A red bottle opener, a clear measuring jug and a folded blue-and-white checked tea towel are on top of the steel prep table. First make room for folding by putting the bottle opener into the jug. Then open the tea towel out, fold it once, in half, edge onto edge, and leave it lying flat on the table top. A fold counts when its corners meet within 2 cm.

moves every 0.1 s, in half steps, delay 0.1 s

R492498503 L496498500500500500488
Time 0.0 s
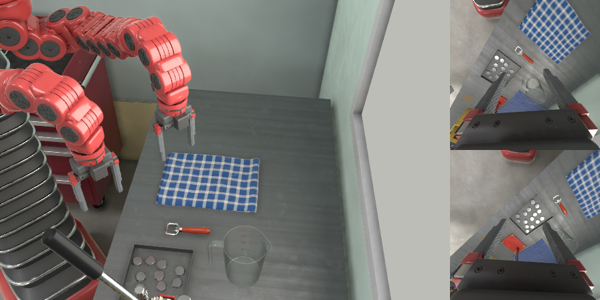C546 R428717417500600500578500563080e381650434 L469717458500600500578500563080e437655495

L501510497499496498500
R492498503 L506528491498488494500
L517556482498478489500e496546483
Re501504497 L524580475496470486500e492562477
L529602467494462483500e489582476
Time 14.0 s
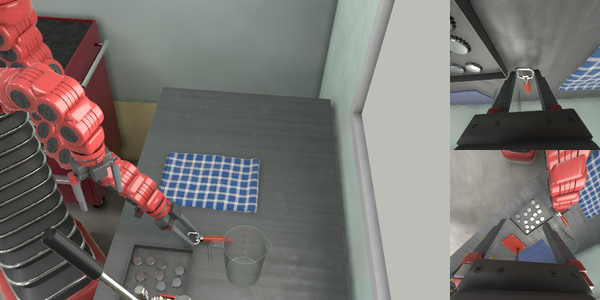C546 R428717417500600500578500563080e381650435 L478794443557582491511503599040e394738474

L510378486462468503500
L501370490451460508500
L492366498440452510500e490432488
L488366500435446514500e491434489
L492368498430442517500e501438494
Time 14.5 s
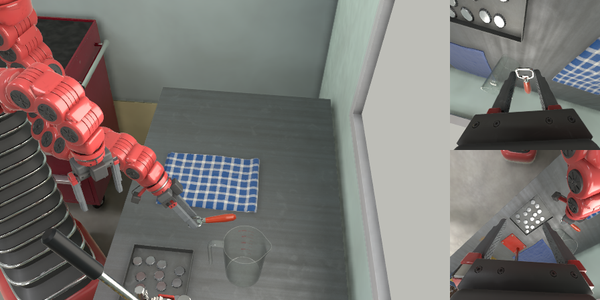C546 R428717417500600500578500563080e381650435 L479769441557580480485534593040e394727471

L502370492426440522500e519444500
Re498508494 L519380478425438527500e547446506
L536392467425440535500e571452518
L556410454425442542500e600452533
L568424444425444546500e618454552
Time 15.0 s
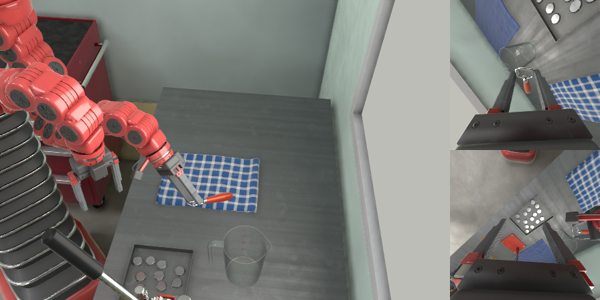C546 R428716417500600500578500563080e382651435 L482744437554576463442565549040e399714470

L582434435423446550500e632452572
L587442432424448552500
L589450431422450553500
L585458433426450555500
L582472442432454554500e616444551
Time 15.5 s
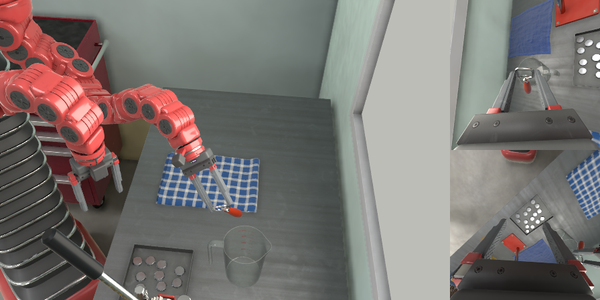C546 R428717417500600500578500563080e381652435 L500732422546569444413548488040e426703483

L576484448441460553500e601440523
Re500494500 L569490455450466544500e580436503
R489496502 L558494465462474537500e562428481
Re498498494 L540494477474480526500
L520494487485488514500
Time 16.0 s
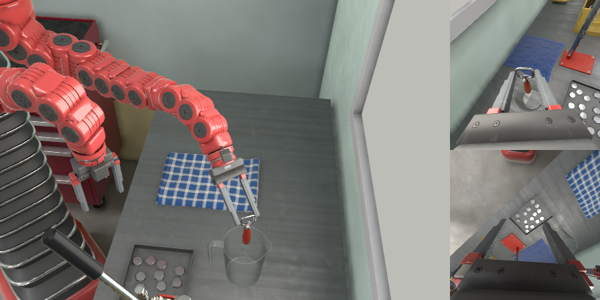C546 R428717417500600500578500563080e382650435 L515731412538561430410506456040e446690489

R489498502 L505492497
hold
R493502504 L494496502
hold
R491498504
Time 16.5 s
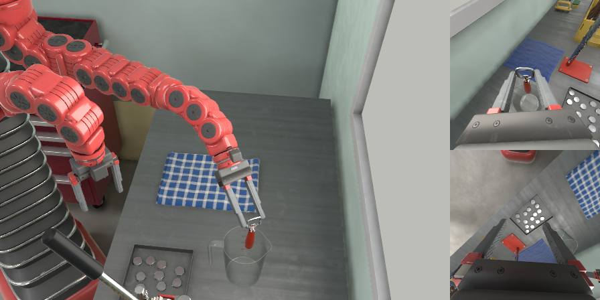C546 R428717417500600500578500563080e382653435 L518730410539559429412500452040e449685486

L492494503
hold
hold
hold
hold
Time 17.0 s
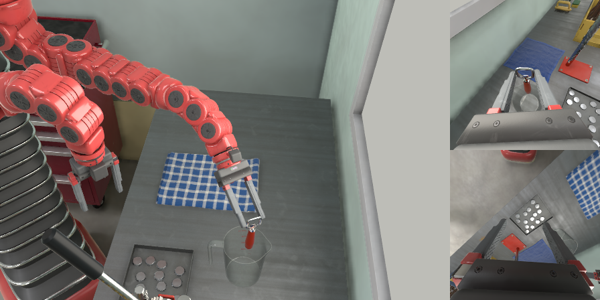C546 R428717417500600500578500563080e381652435 L518730410539559429412500452040e449685486

hold
L493500507
L494502509
L495502510
hold
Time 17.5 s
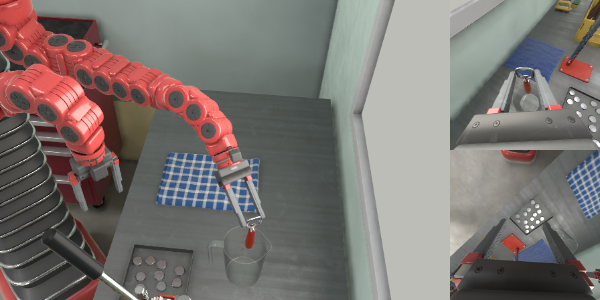C546 R428717417500600500578500563080e382653435 L518730411539559429412501452040e449686487

hold
hold
hold
hold
L492498503
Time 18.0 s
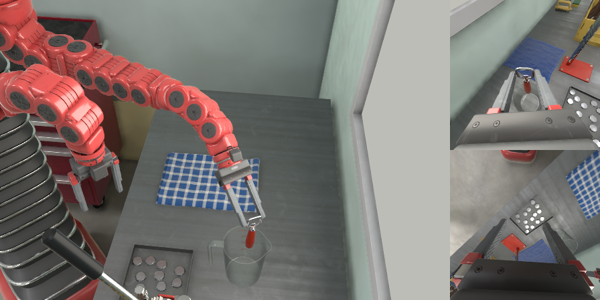C546 R428717417500600500578500563080e382653435 L518730411539559429412500452040e449686487

R492506503e499490503 L492504503e501502497
R492520503e499504503 L492518503e501516497
R492538503e501526502 L492536503e501536497
R492554503e501548497 L494552502e500552496
R493564500e498552494 L494562502e500560493
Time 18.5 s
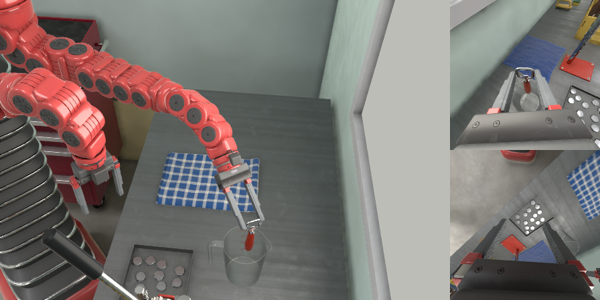C546 R428722417499600500578500563080e381656435 L518736412539559429412500452040e449691487

R491562501e497548495 L493560500e500558493
R491556501e498552497 L494554502e500556496
R492554503e502568499 L492550503e500554496
R493556504e502568499 L493552504e500556496
R495554503e504576500 L492550503e500554496
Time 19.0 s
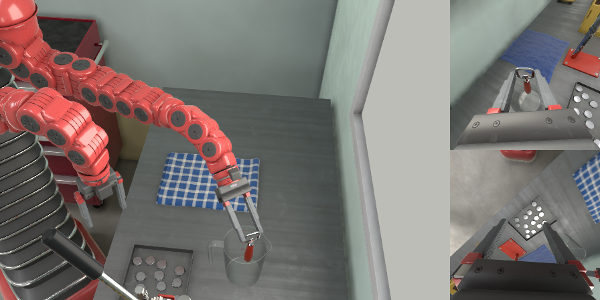C546 R428734417500600500578500563080e381662434 L518748411539559429412500452040e449702487

R494552502e503574498 L494550502e500552496
R494546502e507586500 L494544502e501550497
R491536501e507576503 L494534502e501542497
R494520502e505554504
L492504503
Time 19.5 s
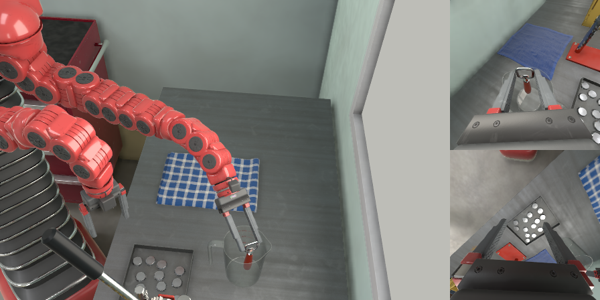C546 R428744417499600500578500563080e381676435 L518758411539559429412500452040e449713487

hold
hold
hold
hold
hold
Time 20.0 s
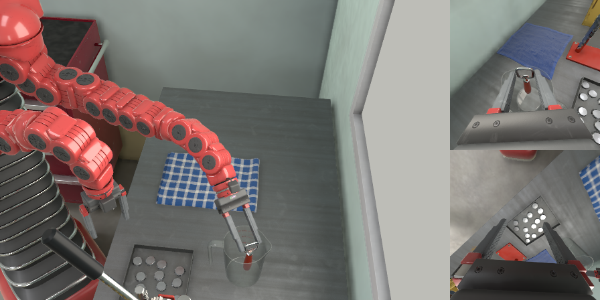C546 R428745417500600500578500563080e382678435 L518758411539559429412500452040e449714487

L494510502
L494522502
L494536502
L494540502
L495538503500498500500
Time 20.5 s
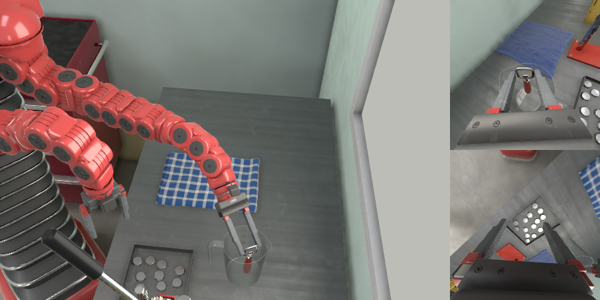C546 R428745417500600500578500563080e382678435 L518764411539559429412500452040e448717486

L493532504e493518478
L491520504e494512480
Le494504483
hold
hold
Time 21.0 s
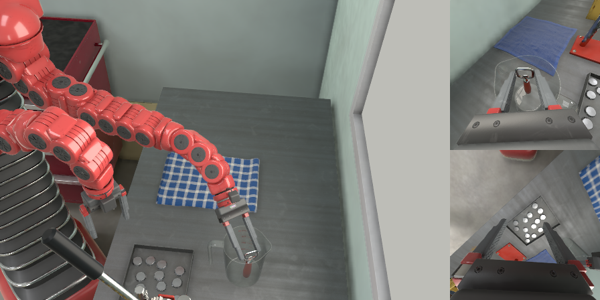C546 R428744417500600500578500563080e382678435 L518769412539559429412500452040e447720484

L495498503
L495498503502500499500e503494498
Le503496498
L492498503
L491498501502500499512
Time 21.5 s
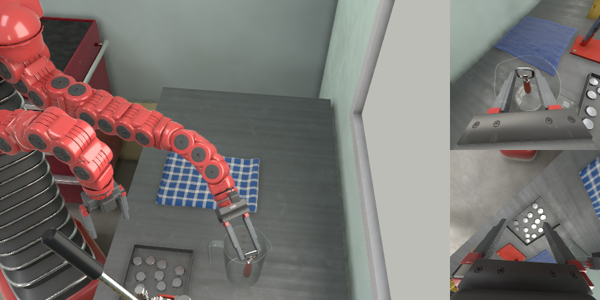C546 R428745417500600500578500563080e382678435 L518769412539559429412500452040e447719483

hold
hold
hold
hold
hold
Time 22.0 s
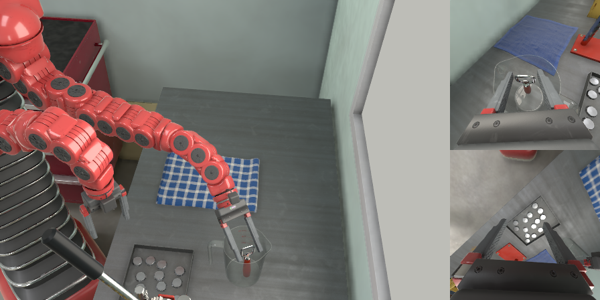C546 R428745417500600500578500563080e382678436 L518769412539560430412501452052e447720483

L492494503
hold
hold
hold
hold
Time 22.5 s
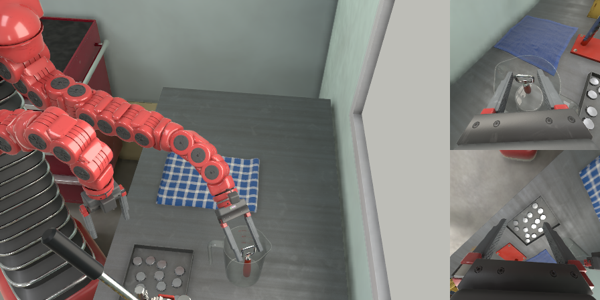C546 R428745417500600500578500563080e382678436 L518769412539559430412501452052e447719483

hold
L493476500498500501500e509454499
L493454500
L489428505
L484414513
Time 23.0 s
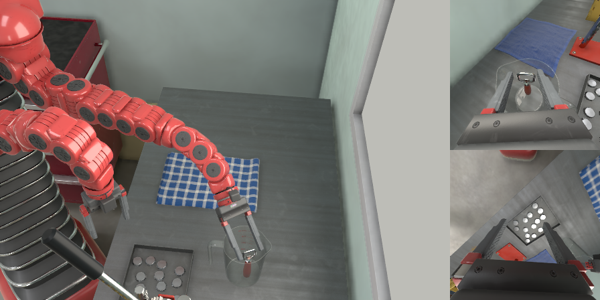C546 R428745417500600500578500563080e382678436 L518765411539559429412500452052e448714483

L481424519502502499500
L481448519503506498500
L481468519505508497500
L486476519505508497500
L486472516505510497500e493486504
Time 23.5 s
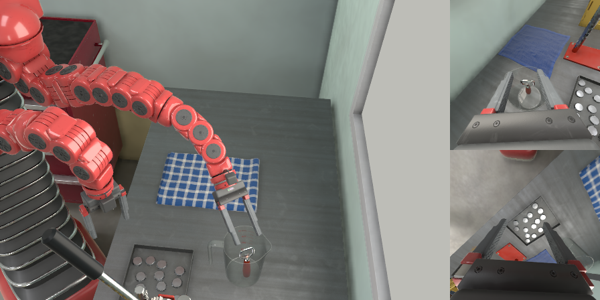C546 R428745417500600500578500563080e382678436 L516753414538559429411502454052e448694484

L488472518506508494500e483500496
L484478523507508496500e481506496
L482486528508508495500e485502503
R492498503e497504492 L479492545520524487500e489506509
L469500563532544477500e489516512
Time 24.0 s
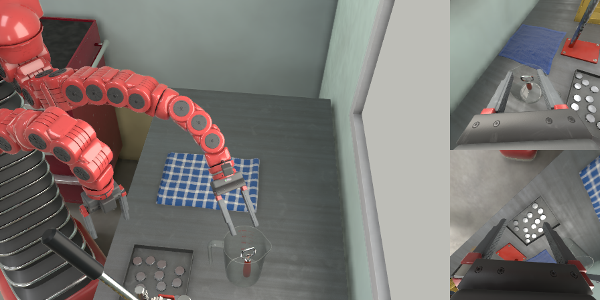C546 R428745417500600500578500563080e382678436 L514749419536561429409507460052e445690485

R491498501 L466510579544558469500e490526511
Re498506494 L462518584549564466500
L466518587550566463500
L466520584550568463500
L466524584548570464500
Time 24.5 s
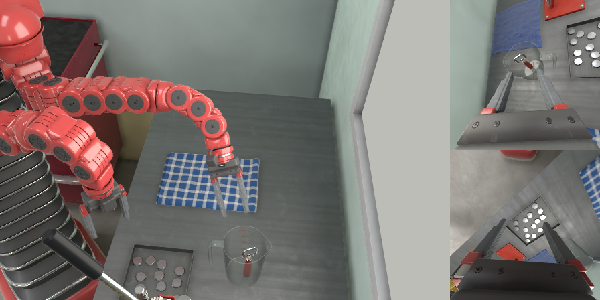C546 R428745417500600500578500563080e382679435 L507752434524575438406534506052e442693488

L465526582546572468500
L465530585543574470500
L463534583542578473500e515544531
L461538583540580477500e511524521
L462536582537582480500e507502510
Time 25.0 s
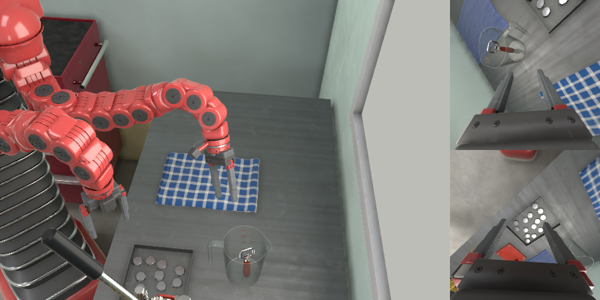C546 R428745417499600500578500563080e381678435 L501758452515588455434543562052e442705492

L463540583537582483500e505494504
L463542583536584486500e504492500
L463546583533584488500e502496496
L463548583532584491500e500500496
L465550585532584494500e500502493
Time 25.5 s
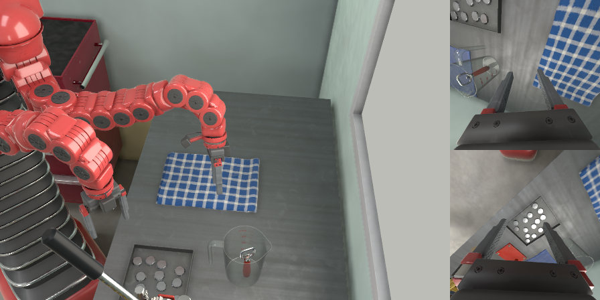C546 R428745417500600500578500563080e381678435 L495767470505596473487528595052e442706494

L466546584532584494500e495500484
L470544582532582494500e489492479
L471540576530578495500e484492475
L475532564526564495500e484496482
L478524547519548497500e487502484
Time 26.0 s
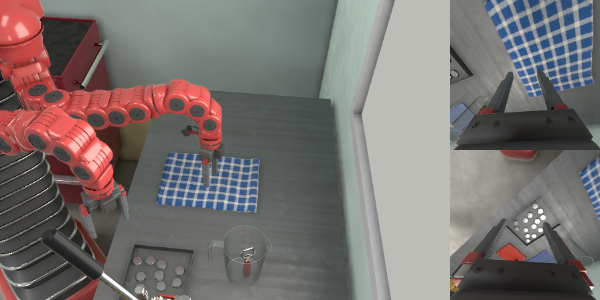C546 R428745417500600500578500563080e381678435 L489777487499600493544506590052e440705492

L488514529512528497500e493502490
L494504513
hold
hold
hold
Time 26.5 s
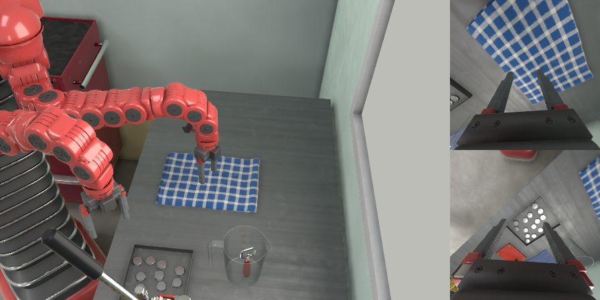C546 R428745417500600500578500563080e381678435 L487780492500600500558500581052e438705491

hold
hold
L494498499
hold
hold
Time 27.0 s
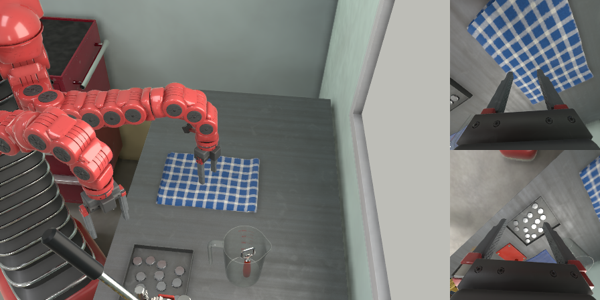C546 R428745417500600500578500563080e381678435 L487780491500600500558500582052e437705490

hold
hold
L498520501500502500528
L499544503
L500568504
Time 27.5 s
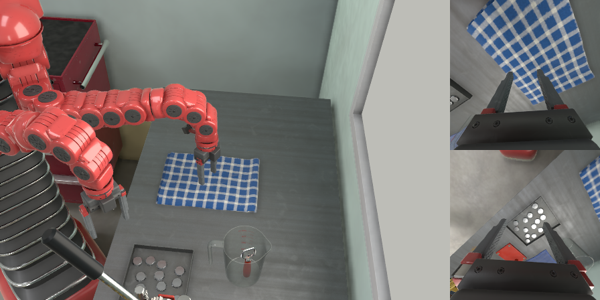C546 R428745417500600500578500563080e381678435 L487782491500600500558500581052e437705490

L502580506500502500500
L500572504
L499558503
L496534500
hold
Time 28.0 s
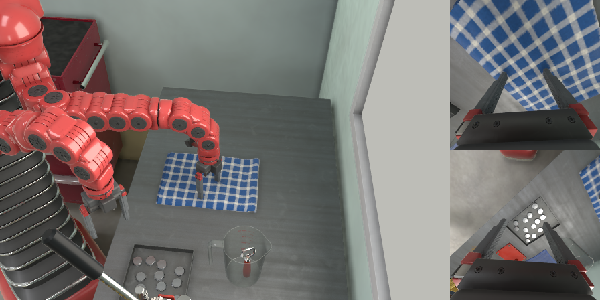C546 R428745417500600500578500563080e381678435 L488797492499600501559500581080e440712492

hold
hold
hold
hold
hold
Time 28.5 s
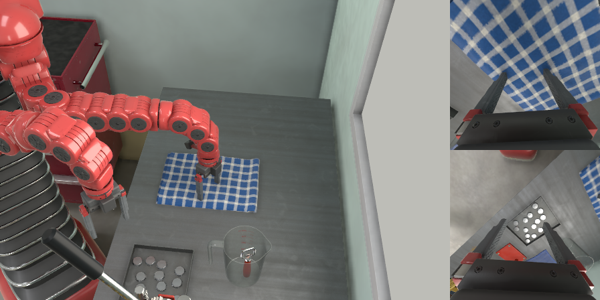C546 R428745417500600500578500563080e381678435 L488798492500600500559500581080e440713492

L498496501
hold
hold
hold
L496496500500498500500
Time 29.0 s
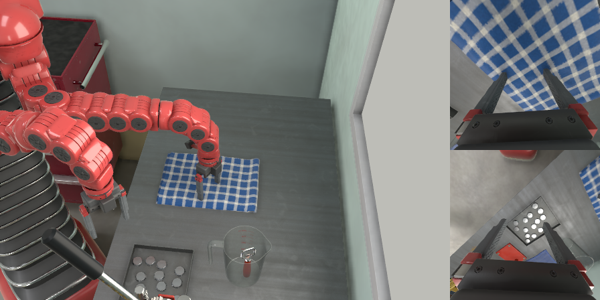C546 R428745417500600500578500563080e381678435 L488798492500600500559500581080e440713492

L494498499500492500500
L492498495500484500500
L491500489500472500500
L489500486499464498500
L486500485499458498500
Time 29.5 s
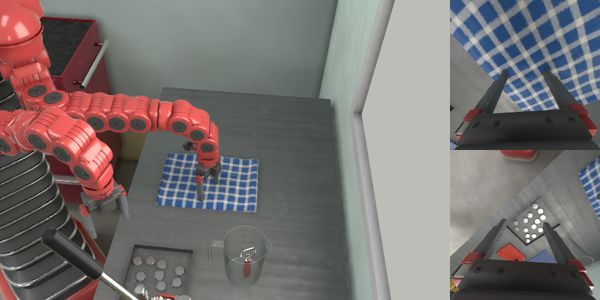C546 R428745417500600500578500563080e381678435 L487798491500600500550500586080e440713491

L486500485500454500500
L485500484500452500500
L485500484500452500500
L484500482500452500500
L483500485500452500500
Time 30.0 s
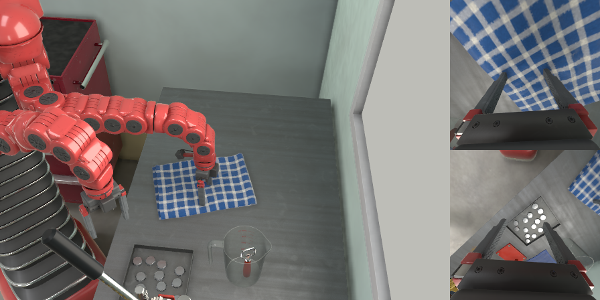C546 R428745417500600500578500563080e381678435 L485798488500600500520500598080e437713489

L482500483500452500500
L483500485500452500500
L484500482500452500500
L485500484500452500500
L484500482500452500500
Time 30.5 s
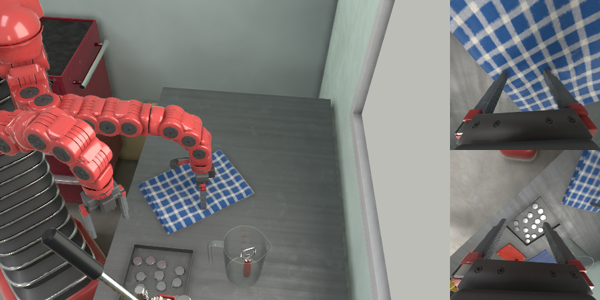C546 R428745417500600500578500563080e381678435 L483798484501600500485500599080e435713486

L483500485498452501500
L482500483498450501500
L483502485500452500500
L485500484500454500500
L486500485500460500500
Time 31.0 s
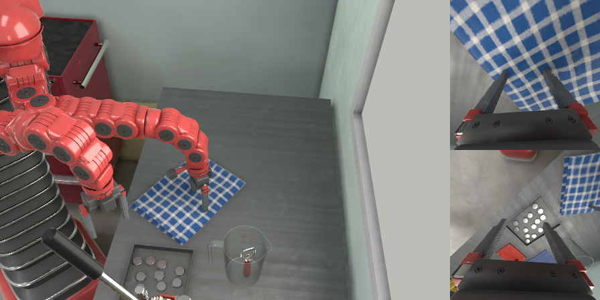C546 R428745417500600500578500563080e381678435 L480798481501600500452500588080e432713484

L487500487500466500500
L489502490500472500500
hold
hold
hold
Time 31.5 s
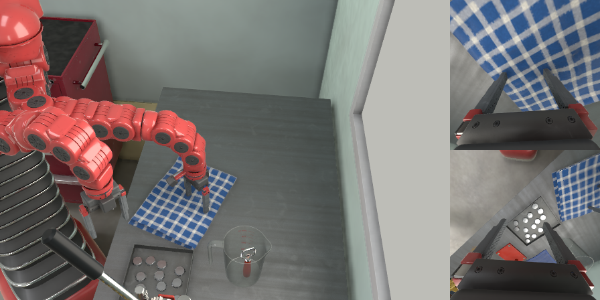C546 R428745417500600500578500563080e381678435 L479798479501600500435500576080e431713482

L496500500
hold
hold
L494478499498500501490
L490458495499506503490
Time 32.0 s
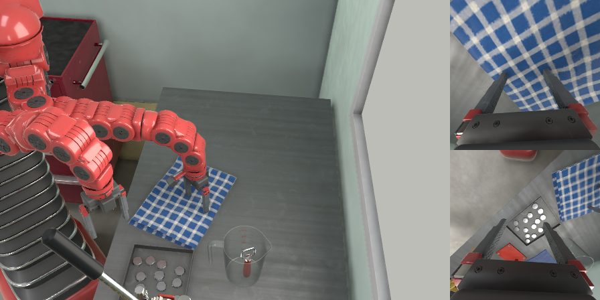C546 R428745417500600500578500563080e381679435 L479798479501600500435500576080e431713482

L477448479500524504490
L462454460499544506484
L450468444498560508500
L443478437498568511500
L443484437499570510500
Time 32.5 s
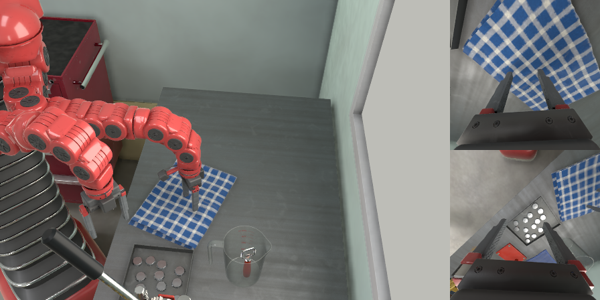C546 R427745417500600500578500563080e381678435 L471790471496600500460499592054e426708477

L445486438499570510500
L444486439499570510500
L444484439498568511500
L444484439498566511500
L450486444498562508500
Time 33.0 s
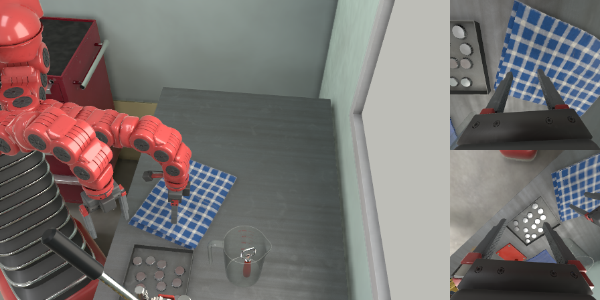C546 R428745417500600500578500563080e382678435 L461788459490599502505498600054e421707470

L457488456500552507500
L468492469499538506500
L479494483500522504500
L489496490499510503500
hold
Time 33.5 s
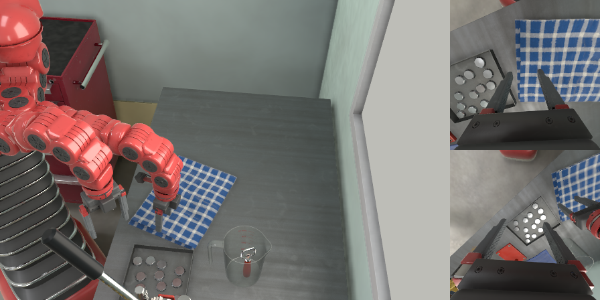C546 R428745417500600500578500563080e381678435 L454786451487599505535500594054e418706463

hold
hold
L495510508501504502500
L493524514500506504500
L491542520502510506500
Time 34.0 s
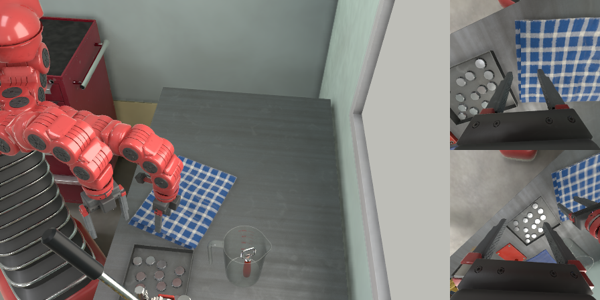C546 R428745417500600500578500563080e381678435 L454787451486599506537500593054e418706463

L490550518503510508500
L492548513502508506500
L494538506
L498522504500502500500
hold
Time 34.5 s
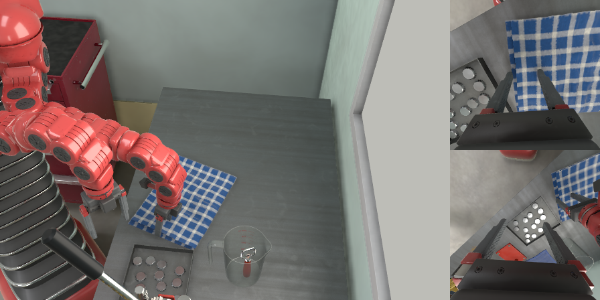C546 R428745417500600500578500563080e381678435 L453797454482598508542500591054e421711464

hold
hold
hold
hold
hold
